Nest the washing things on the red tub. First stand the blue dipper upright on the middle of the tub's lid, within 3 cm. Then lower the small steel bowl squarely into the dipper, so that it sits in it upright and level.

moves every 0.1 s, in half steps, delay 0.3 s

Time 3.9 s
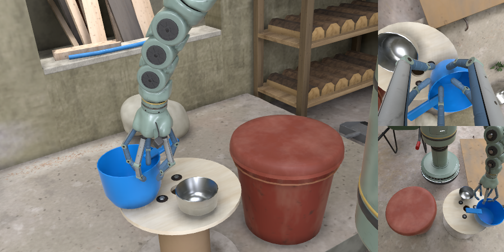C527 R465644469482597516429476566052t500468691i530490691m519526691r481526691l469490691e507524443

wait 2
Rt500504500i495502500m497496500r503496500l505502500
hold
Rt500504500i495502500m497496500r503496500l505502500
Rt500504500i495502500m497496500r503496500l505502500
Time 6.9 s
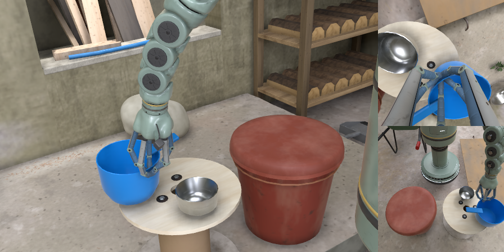C527 R465643469482597516429476566002t500496690i508497690m505507690r495507690l492497690e507525444

R500466500
R498482500
hold
hold
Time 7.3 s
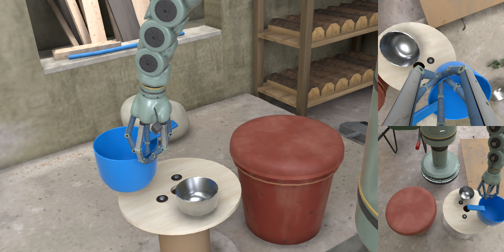C527 R465633469482597516429476566002t500496690i508497690m505507690r495507690l492497690e507515443

R500500500
R502500502
R516498507
R533496516500498500500
R559494527
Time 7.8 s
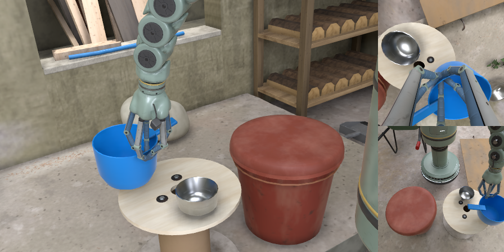C527 R465632469482597516429476566002t500496690i508497690m505507690r495507690l492497690e507513442

R578494534500498498500
R588490542500500498500
R596492543498500496500
R596492545
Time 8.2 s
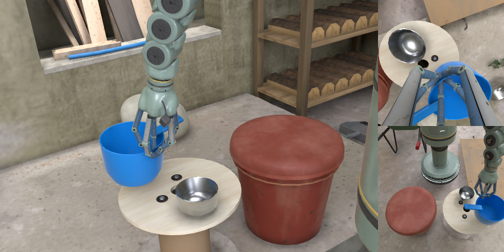C527 R472631472482597516428476565002t500496690i508497690m505507690r495507690l492497690e511511445

R598492543498498496500
R594490543
R596492545500498496500
R596492545500498496500t500522488i470509483m483475484r517476485l530508483
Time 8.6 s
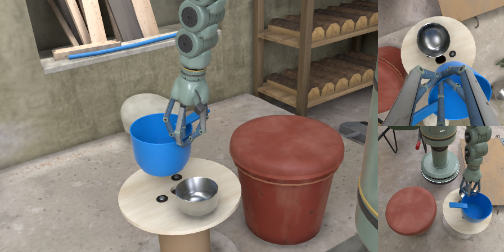C527 R491630481483597515428477565002t500496690i508497690m505507690r495507690l492497690e520505454

R598494545498498496500i470509483m483475484l530508483
R596494545498498496500i470509483m483475484l530508483
R596494547500498496500i470509483m483475484r517476485l530508483
R596494545500498496500i470509484m483475485l530508484
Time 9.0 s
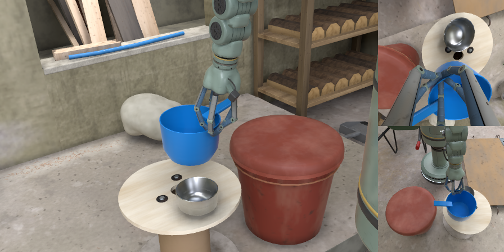C527 R511628490484598514426479564002t500496690i508497690m505507690r495507690l492497690e535501466

R596494545498498496500i470509484m483475485l530508484
R596496545i470509483m483475484r517476485l530508483
R596496545500498496500i470509483m483475484r517476485l530508483
R596496545500498496500i470508483m483475484r517476485l530508483
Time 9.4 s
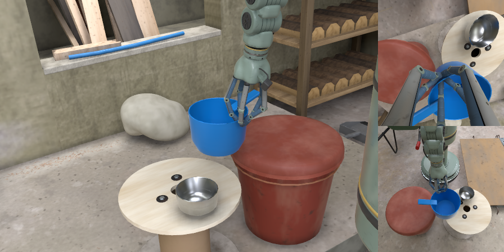C527 R532627499486598512425481563002t500496690i508497690m505507690r495507690l492497690e553500476

R596498545i470508484m483475485r517476485l530508484
R596500541498500496500i470508484m483475485r517476485l530508484
R594502543i470508484m484475485l530508484
R590504545i470508483m484475484r517476485l530508483
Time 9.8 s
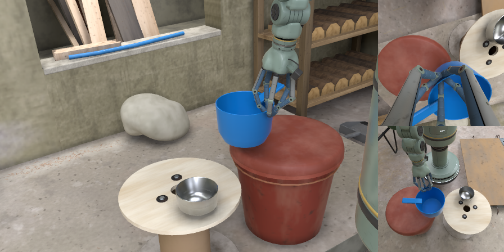C527 R552626509488599511423483562002t500496690i508497690m505507690r495507690l492497690e571499482

R582506538500498498500i470508484m484475485l530508484
R561510529i470508484m484475485l530508484
R537514516i470508484m484475485l531508484
R518510509i470508484m484475485r517476486l531508484
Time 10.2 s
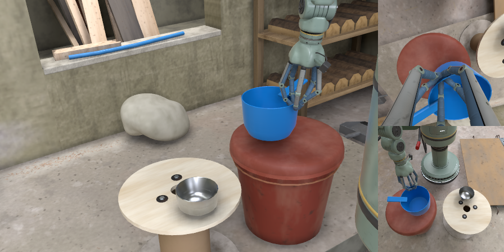C527 R572626517489599510423485562002t500496690i508497690m505507690r495507690l492497690e586502486

Ri470508484m484475485r517476486l531508484
Ri470508484m484475485l531508484
R498500500i470508484m484475485r517476485l531507483
Ri470508484m484475485r517476485l531507483
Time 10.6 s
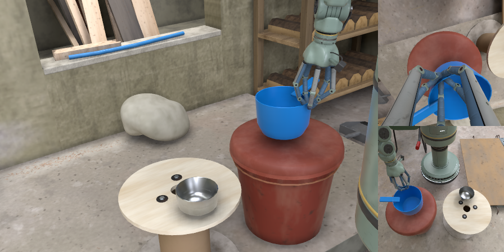C527 R581629521489599509422486561002t500496690i508497690m505507690r495507690l492497690e591505488

Ri470508484m484475485r517476485l531507483
R500500500i470508484m484475485l531507484
R500510500i470508484m484475485l531507484
R502522502i470508484m484475485l531507484
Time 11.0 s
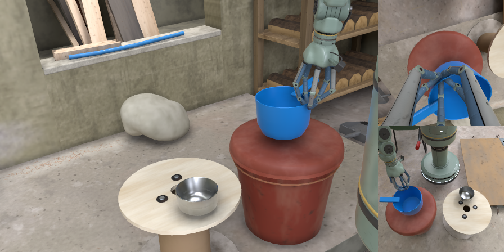C527 R581629521490599510422486561002t500496690i508497690m505507690r495507690l492497690e591505487

R500528502i470508484m484475485r516476485l531507483
R500528500502500500500i470508484m484475485l531507483
R500524498i470508484m484475485l531507483
R500518498i470508484m484475485l531507484
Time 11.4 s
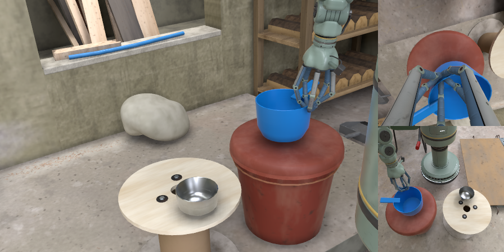C527 R581632522490599510422486561002t500496690i508497690m505507690r495507690l492497690e591507488

Ri470508484m484475485l531507484
R500502500i470508484m484475485l531507483
Ri470508484m484475485l531507483
Ri470508484m484475485l531507483
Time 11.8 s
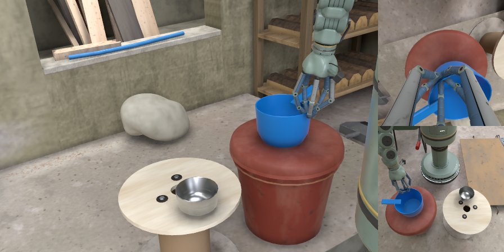C527 R581636522490599510422486561002t500496690i508497690m505507690r495507690l492497690e589512488

Ri470508484m484475485l531507483
R500500500t500512495i484504493m492487494r509488494l516504493
Rt500499500i499500500m500500501r500500501l500500501
Ri501500500m500501500r500501500l499500500
Rt500499499i501500499m501501499r499501499l499500499
Rt500499499i501500499m501501499r499501499l499500499
